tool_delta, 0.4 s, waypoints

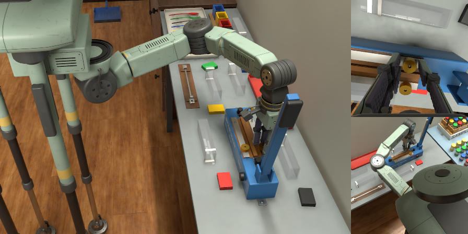R 265 819 828, 0 100 0, 26 0 -97, 32. Base. Camera 921, 0 66 76, 100 -1 0

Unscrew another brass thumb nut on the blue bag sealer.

R500500500500500523482 B500500500
